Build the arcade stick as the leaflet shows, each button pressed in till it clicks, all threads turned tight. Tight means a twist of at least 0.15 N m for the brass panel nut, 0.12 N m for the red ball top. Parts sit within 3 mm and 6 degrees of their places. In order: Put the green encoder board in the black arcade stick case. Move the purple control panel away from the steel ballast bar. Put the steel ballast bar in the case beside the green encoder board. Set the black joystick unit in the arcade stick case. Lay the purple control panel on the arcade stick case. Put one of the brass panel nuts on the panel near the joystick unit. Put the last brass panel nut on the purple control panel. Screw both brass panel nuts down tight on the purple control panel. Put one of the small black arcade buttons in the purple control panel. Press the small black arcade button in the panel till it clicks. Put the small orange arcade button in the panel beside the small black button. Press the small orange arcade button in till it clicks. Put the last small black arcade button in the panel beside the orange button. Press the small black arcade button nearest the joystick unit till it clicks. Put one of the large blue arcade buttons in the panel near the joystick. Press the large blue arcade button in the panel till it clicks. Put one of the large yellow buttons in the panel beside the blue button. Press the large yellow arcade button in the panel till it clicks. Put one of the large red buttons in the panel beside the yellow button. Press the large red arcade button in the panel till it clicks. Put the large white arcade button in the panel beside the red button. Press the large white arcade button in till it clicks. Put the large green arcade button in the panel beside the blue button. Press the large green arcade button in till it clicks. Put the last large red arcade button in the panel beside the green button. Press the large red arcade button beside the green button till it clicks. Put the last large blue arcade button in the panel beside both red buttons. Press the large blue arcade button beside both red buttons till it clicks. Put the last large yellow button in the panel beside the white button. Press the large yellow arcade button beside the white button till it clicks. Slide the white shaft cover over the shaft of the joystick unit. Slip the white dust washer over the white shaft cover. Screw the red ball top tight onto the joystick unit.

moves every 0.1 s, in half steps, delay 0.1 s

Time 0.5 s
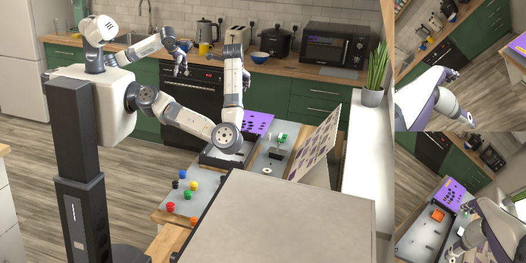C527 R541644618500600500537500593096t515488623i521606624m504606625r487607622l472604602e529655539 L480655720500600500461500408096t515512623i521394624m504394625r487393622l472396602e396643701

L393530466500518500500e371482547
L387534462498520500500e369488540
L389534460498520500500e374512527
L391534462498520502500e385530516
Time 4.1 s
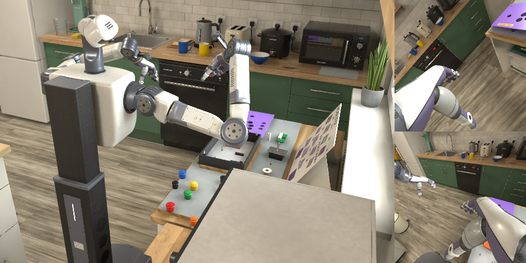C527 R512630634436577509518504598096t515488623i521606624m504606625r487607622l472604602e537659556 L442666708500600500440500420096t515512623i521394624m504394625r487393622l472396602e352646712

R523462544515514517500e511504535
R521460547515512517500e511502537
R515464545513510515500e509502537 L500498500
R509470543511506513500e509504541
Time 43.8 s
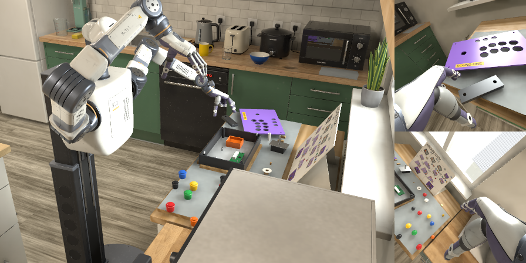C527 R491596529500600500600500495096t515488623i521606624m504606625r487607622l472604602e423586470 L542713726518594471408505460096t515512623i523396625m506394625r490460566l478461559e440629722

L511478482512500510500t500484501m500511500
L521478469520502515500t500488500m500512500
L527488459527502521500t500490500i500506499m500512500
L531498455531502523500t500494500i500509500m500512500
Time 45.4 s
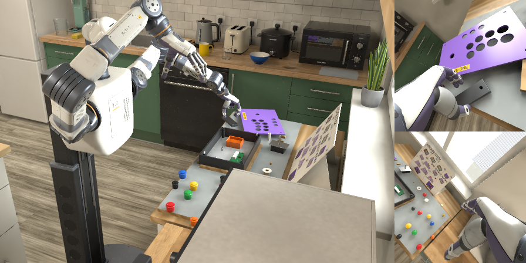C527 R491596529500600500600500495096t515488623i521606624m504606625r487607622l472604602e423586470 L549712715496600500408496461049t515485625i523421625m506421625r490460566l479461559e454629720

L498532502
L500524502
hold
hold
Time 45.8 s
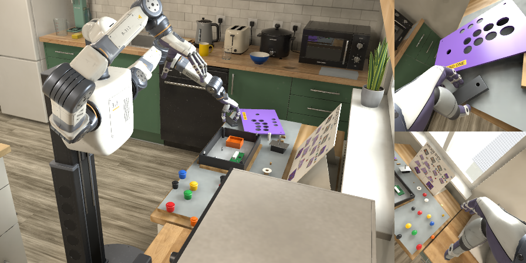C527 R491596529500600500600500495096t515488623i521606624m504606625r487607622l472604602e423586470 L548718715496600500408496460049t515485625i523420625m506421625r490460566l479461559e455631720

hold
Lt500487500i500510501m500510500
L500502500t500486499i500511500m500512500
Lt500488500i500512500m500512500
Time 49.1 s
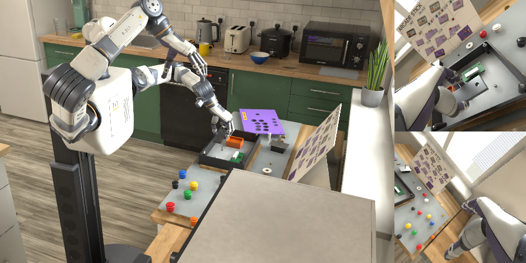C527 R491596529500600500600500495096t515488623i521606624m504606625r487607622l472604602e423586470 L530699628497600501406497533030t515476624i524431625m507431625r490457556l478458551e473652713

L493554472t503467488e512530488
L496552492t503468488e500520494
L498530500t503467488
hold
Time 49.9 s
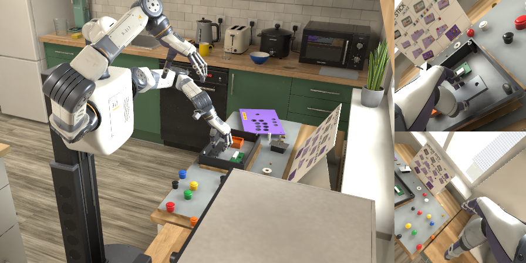C527 R491597529500600500600500495096t515488623i521606624m504606625r487607622l472604602e423586470 L529710623497600501407497537030t515476624i524431625m506431625r490457556l478458551e477660709

L498508500504500494500
L496516500504500494500
L498520500
L498520500
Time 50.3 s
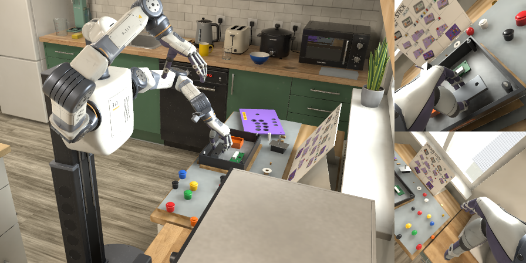C527 R491597529500600500600500495096t515488623i521606624m504606625r487607622l472604602e423586470 L529712623500600503407498537030t515476624i524431625m506431625r490457556l478458551e477661709

L498520500
L498514500
L498508500
hold
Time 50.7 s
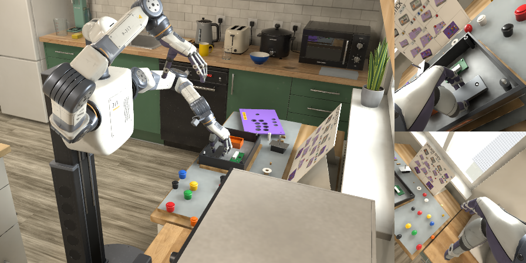C527 R491597529500600500600500495096t515488623i521606624m504606625r487607622l472604602e423586470 L529716623500600503407499537030t515476624i524431625m506431625r490457556l478458551e476662709

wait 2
L498498500t501482495i499509498m500509497
Lt500501500i500501500m500501500
L498496500t500502500i500498500m500498500
Lt500504500i500496500m500496500
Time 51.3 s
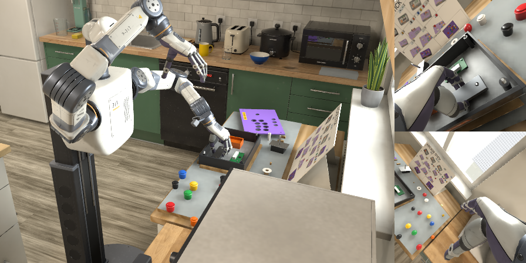C527 R491597529500600500600500495096t515488623i521606624m504606625r487607622l472604602e423586470 L529716623500600503407499537032t515476624i524430626m506430626r490457556l478458551e476662709

Lt500508499i500492499m500492499r500501502l500501501
L500498500t500507500i500493500r500500504l501503503
L502486500t500503500i500498500m500498500r500501504l500501504
L500468500m500501500l500501503
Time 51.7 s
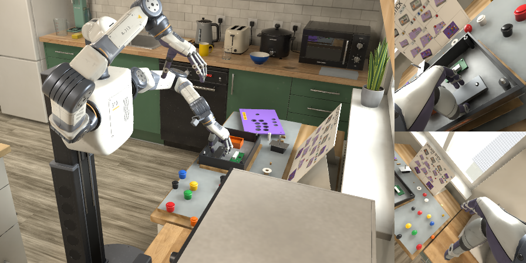C527 R491596529500600500600500495096t515488623i521606624m504606625r487607622l472604602e423586470 L529716623500600503407499537045t515483624i524422625m506422625r490458558l478460552e476662709

L500446500r500503504l500500502
L498436500r500502504l500500503
L500442500t500499500r500501505
L500456500r500500502l500500503
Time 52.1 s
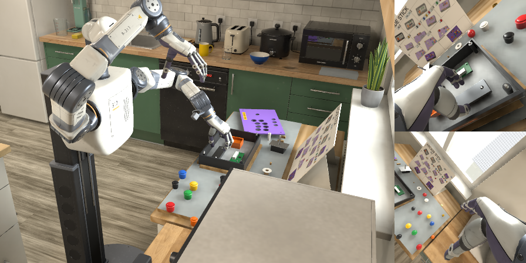C527 R491596529500600500600500495096t515488623i521606624m504606625r487607622l472604602e423586470 L529707623500600503407499537045t515484624i524423625m506423625r490460563l478460556e477660709

L502476500r500500502l501500502
hold
Ll501500501
L500500500
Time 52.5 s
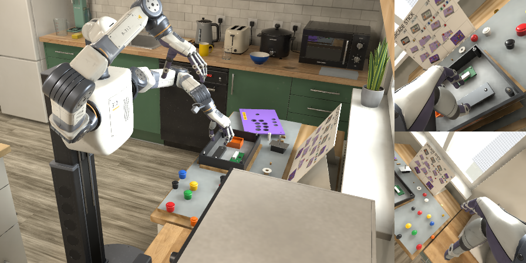C527 R491596529500600500600500495096t515488623i521606624m504606625r487607622l472604602e423586470 L529701623500600503407499537045t515483624i524423625m506423625r490460566l479460559e478658709

hold
L508494502500496500500t500511500i499489500m500489500
L522482505500488500500
L542476511500476500500
L558480514500466500500
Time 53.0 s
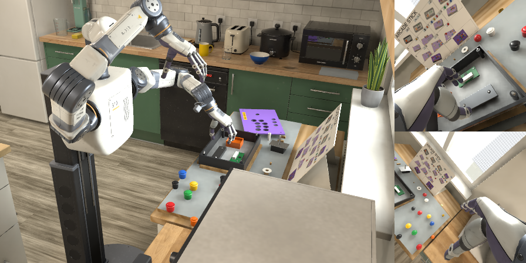C527 R491596529500600500600500495096t515488623i521606624m504606625r487607622l472604602e423586470 L532699624500600503405499533063t515492624i523414626m506414625r490460566l479460559e479659708

L571488518500460500500
L573494518500458500500
L573496520500456498500
L573498520500456498500
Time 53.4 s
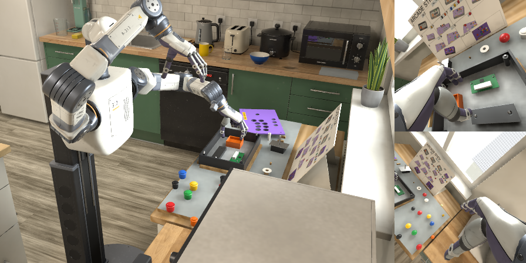C527 R491596529500600500600500495096t515488623i521606624m504606625r487607622l472604602e423586470 L545697627499600503400498507066t515494624i523413625m506412625r490460566l479460559e485663703

L573498520500456498500e537514461
L573498518500458498500
L573496520500458498500
L573498520500458500500
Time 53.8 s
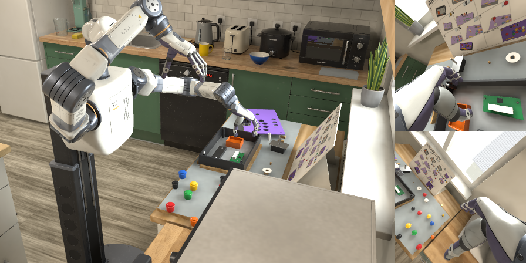C527 R491596529500600500600500495096t515488623i521606624m504606625r487607622l472604602e423586470 L559696630499600502403499478066t515494624i523413625m506412625r490460566l479460559e492666695

L573498520500456500500
L573498518500456498500
L571498518500458498500
L573496518500458498500
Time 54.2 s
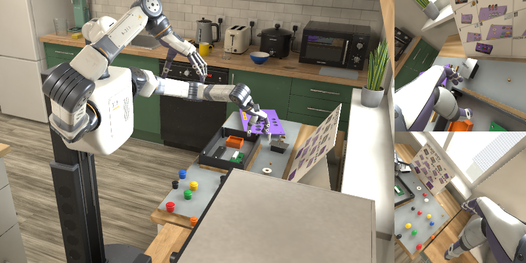C527 R491596529500600500600500495096t515488623i521606624m504606625r487607622l472604602e423586470 L573696634498600501413499450066t515494624i523413625m506412625r490460566l479460559e499669685

L573496518500458498500
L573498518502456498500
L573502520502456498500
L573506518500458498500
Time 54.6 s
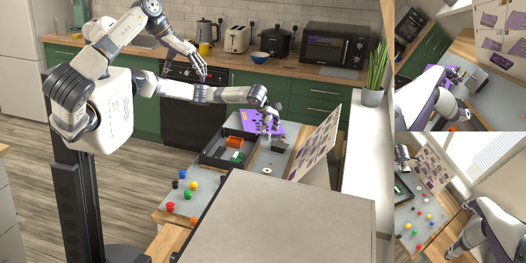C527 R491596529500600500600500495096t515488623i521606624m504606625r487607622l472604602e423586470 L587695638499600500431499428066t515494624i523413625m506412625r490460566l479460559e507668673

L565522518500462498500
L550546512500470498500
L532562509502480498500
L516562504e501512480
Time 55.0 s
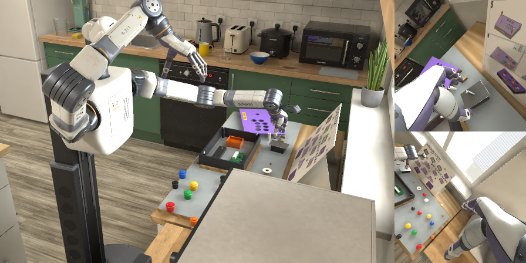C527 R491596529500600500600500495096t515488623i521606624m504606625r487607622l472604602e423586470 L599701641499600500450499414066t515494624i523413625m506412625r490460566l479460559e513665659

L504546502
L500524502
hold
hold
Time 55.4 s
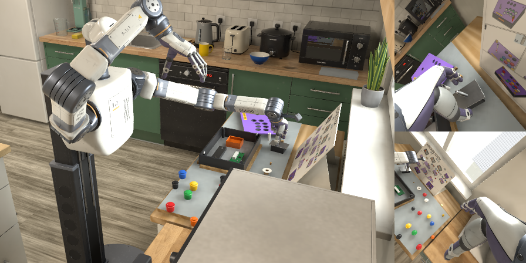C527 R491596529500600500600500495096t515488623i521606624m504606625r487607622l472604602e423586470 L600709641500600500452500412066t515494624i523413625m506412625r490460566l479460559e513667656

hold
L500514500
L500528500
L500536500
L502530498
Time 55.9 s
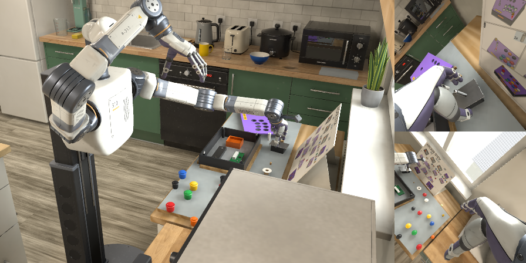C527 R491596529500600500600500495096t515488623i521606624m504606625r487607622l472604602e423586470 L600711641500600501452500412066t515494624i523413625m506412625r490460566l479460559e513668656

L500518498
L500508498
hold
hold
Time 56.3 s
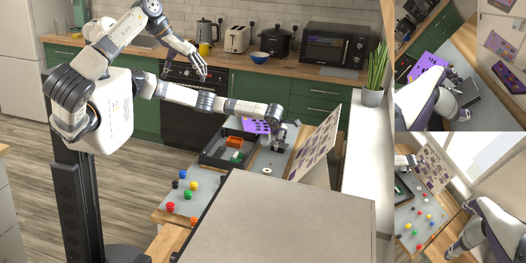C527 R491596529500600500600500495096t515488623i521606624m504606625r487607622l472604602e423586470 L600715641500600501452500412066t515494624i523413625m506412625r490460566l479460559e512670655

hold
Lt500487500i500511500m500512500
L500502500
Lt500488500i500511500m500512500
Lt501497500i500501500m500501500
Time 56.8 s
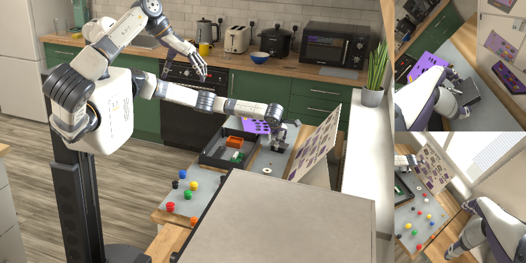C527 R491596529500600500600500495096t515488623i521606624m504606625r487607622l472604602e423586470 L600715641500600501452500412050t515485625i523420626m506421626r490460566l479460559e512670655

Lt502475494i499510498m499511496r500499498l500500498
Lt505454483i498521495m499520492r500500497
Lt506446476i498527493m499526490r500500497l501500497
Lt506448476r500500497
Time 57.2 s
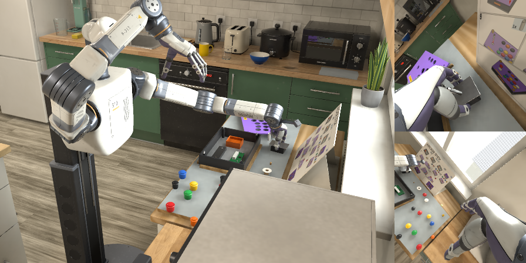C527 R491596529500600500600500495096t515488623i521606624m504606625r487607622l472604602e423586470 L600715641500600500452500412046t515483624i523422625m506422625r490460565l479460558e512670655

Lt506446474i498532491m499530489r500500497l501500498
L500498500t506447475i498531491r500500497l500500498
L500480500t505451478i498529492m500528490r500500497l500500498
L500456500t504456483i497524494m500524492r500500497l500500498
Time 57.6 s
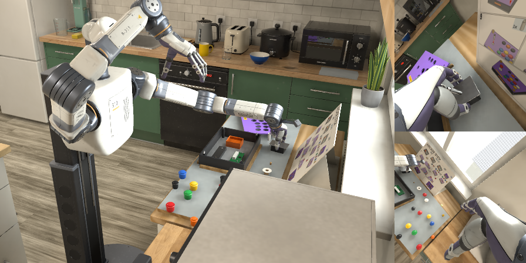C527 R491596529500600500600500495096t515488623i521606624m504606625r487607622l472604602e423586470 L600715641500600500452500412045t515482624i524422625m506422625r490460561l479460555e512670655

L494422500t502462488i497520496m499520494l500499498
L482402503500498500500t502469491i498517497m498517496r500499497l500499498
L452406505500496500500t501473493i499515497m500515496l500499498
L422434510500494500500t501475494i499514498e480498567
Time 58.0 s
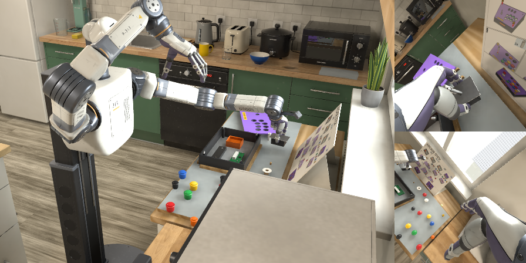C527 R491597529500600500600500495096t515488623i521606624m504606625r487607622l472604602e423586470 L599703641500600501452500412046t515483625i523422625m506422625r490460558l479459553e513666657

L398466513500494500500t502472493i499516498m500516496r499499499l500499499e466516581
L388484515500494500500t503464489i498519496m499519494e463494593
L382496514500492500500t504458485i498522495m499522493r499498499e461456605
L382500516500492502500t504456483i498523494m499523492e463418605
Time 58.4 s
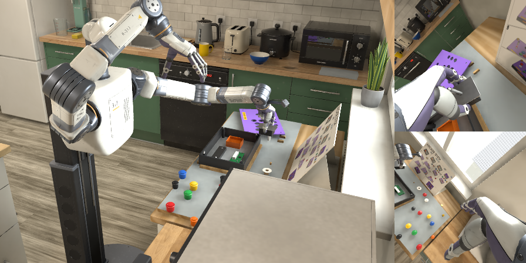C527 R491597529500600500600500495096t515488623i521606624m504606625r487607622l472604602e423586470 L582694643501600501455501411046t515484624i524423626m507422625r490459556l478458551e508666672

L380504516498492504500t504455483e465416587
L382508516498492504500e462432571
L400520513498492502500t505457484e466456553
L426534510t505460486i498521495m499521493e475478533
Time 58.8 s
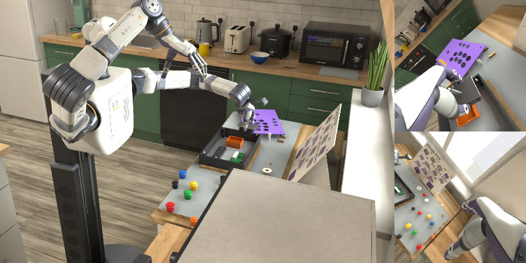C527 R491596529500600500600500495096t515488623i521606624m504606625r487607622l472604602e423586470 L559694646501600501460501408045t514483624i524423625m507423625r490457556l478458551e501652690

L460544505t504463488i498519496m499519494e486492516
L484544500500498502500t504465490i498518497m499518495
L498530500t503466490i498517496m499517495
Lt503467491i499517497
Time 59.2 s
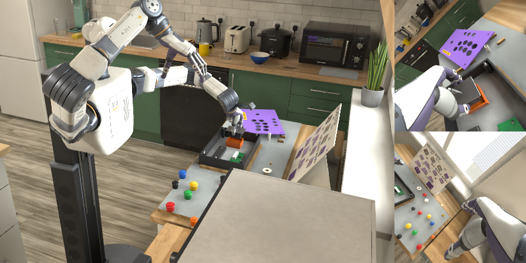C527 R491596529500600500600500495096t515488623i521606624m504606625r487607622l472604602e423586470 L549700647501600500462501408046t514483624i524423625m507423625r490457556l478458551e497650695

Lt503468491
Lt503467491
hold
L500506500t504464489i498518496m499519494
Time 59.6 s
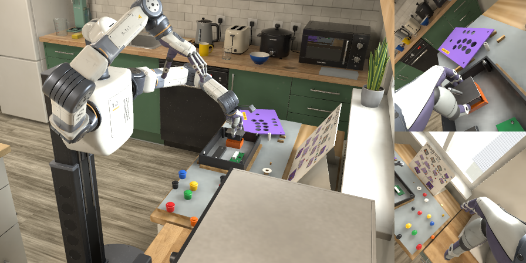C527 R491596529500600500600500495096t515488623i521606624m504606625r487607622l472604602e423586470 L549703647500600501462501407046t515483624i524423626m507423625r490457556l478458551e497650694

L498518500498498502500
L498528500t504463488i498519496
L498530500t504461488i498520496m499520494
L498524500t504460487
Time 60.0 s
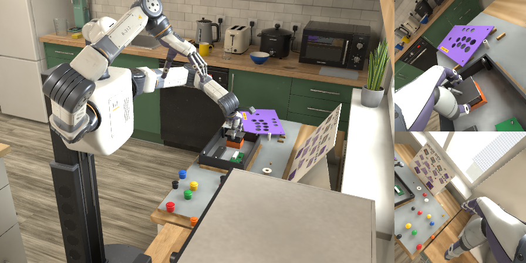C527 R491596529500600500600500495096t515488623i521606624m504606625r487607622l472604602e423586470 L549706647499600500463500407046t515483624i524423626m506423625r490457556l478458551e497651694

L500512500
hold
Lt503461488
hold
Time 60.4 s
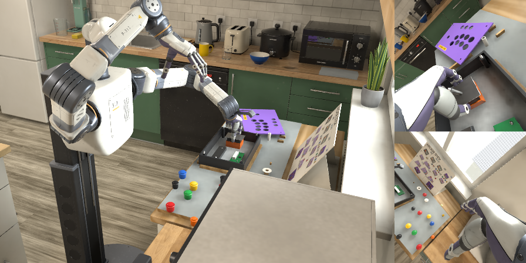C527 R491596529500600500600500495096t515488623i521606624m504606625r487607622l472604602e423586470 L549709647500600500463500407046t515483624i523423626m506423625r490457556l478458551e497652694

L500502500t502470492i499515497m500515496
L500500500t501490499i500505500m500505499
Lt500501500i500499500m500499500
Lt500503500i500497500m500497500
L500500500t500504500i500495500m500495500
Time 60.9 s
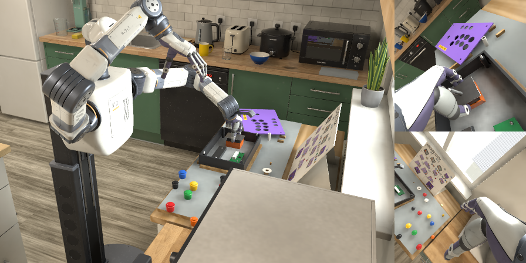C527 R491596529500600500600500495096t515488623i521606624m504606625r487607622l472604602e423586470 L549709647500600500463500407049t515486625i524421626m506421625r490457556l478458551e497652694

Lt500516499i500483499m500483499r500500503l501502502
L500496500t500525499i500478500m500474500r500501504l501503503
L500478500t500520499i500484500m500481500r500502507l500501504
L500456500t500509499i500492499r500501504l500501503
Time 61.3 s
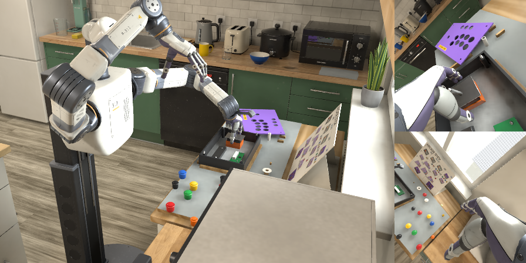C527 R491596529500600500600500495096t515488623i521606624m504606625r487607622l472604602e423586470 L549709647499600500463500407090t515506625i524400626m507402626r490458559l479461553e497652694

L502426502500502500500r500499504
L506406508500504500500r500500502l500500502e498452508
L519410523500512500500r500500502l501500502e489446518
L535436541500522500500
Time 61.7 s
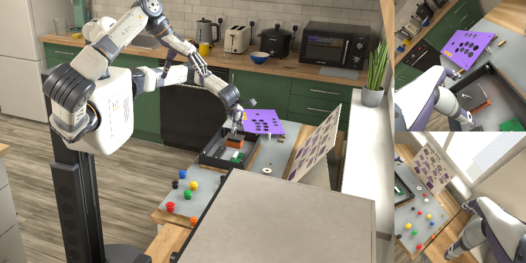C527 R491596529500600500600500495096t515488623i521606624m504606625r487607622l472604602e423586470 L550694648500600500462500408096t515510624i524400626m507396626r490459564l478461556e497648695

L550474558500532500500r500500501l501500502
L560500568500538500500r500501501
L564520572500540500500l500500502
L564526574500540500500r500501501
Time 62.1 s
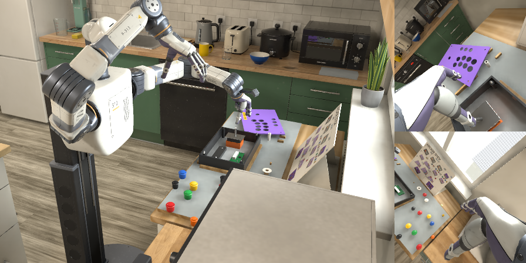C527 R491596529500600500600500495096t515488623i521606624m504606625r487607622l472604602e423586470 L559689659499600500443499418096t515510624i524400626m507396626r490459565l479461559e492643701

L564526572500540498500
L564526574500542498500
L564528574500542498500
L564528574500540498500
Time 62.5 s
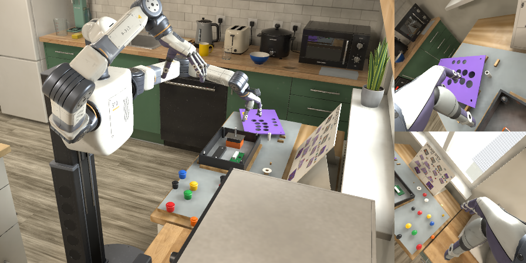C527 R491596529500600500600500495096t515488623i521606624m504606625r487607622l472604602e423586470 L572694673499600500423499436096t515510624i524400626m507396626r490460566l479461560e485644706

L564528574500540498500
L564526572500540498500
L564526572500540498500
L566526572500542498500
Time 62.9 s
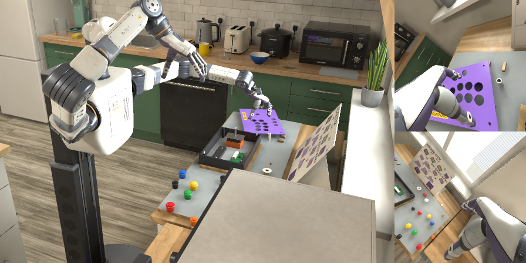C527 R491596529500600500600500495096t515488623i521606624m504606625r487607622l472604602e423586470 L584699687499600500409499459096t515510624i524400626m507396626r490460566l479461560e484645707

L566526572500540498500
L564528572500540498500
L558528564500536498500
L552526556500532498500
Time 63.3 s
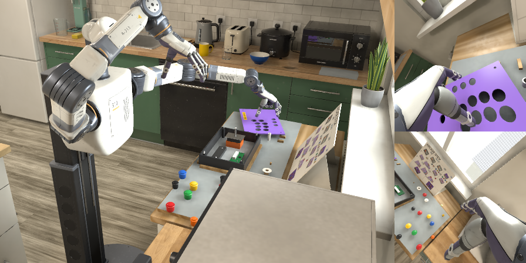C527 R491596529500600500600500495096t515488623i521606624m504606625r487607622l472604602e423586470 L597704701499600500401499485096t515510624i524400626m507396625r490460566l479461560e490647702

L539524541500524498500
L525524525502516498500
L512522512
hold
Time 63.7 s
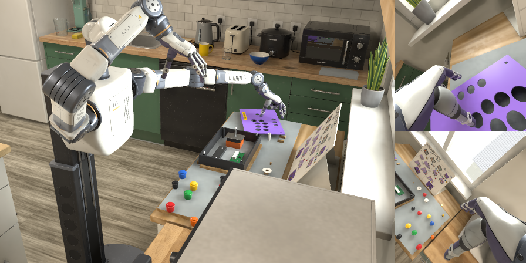C527 R491596529500600500600500495096t515488623i521606624m504606625r487607622l472604602e423586470 L603708708500600500400500499096t515510624i524400626m507396626r490460566l479461560e500652691

L500504502500500500500
hold
hold
L500512500
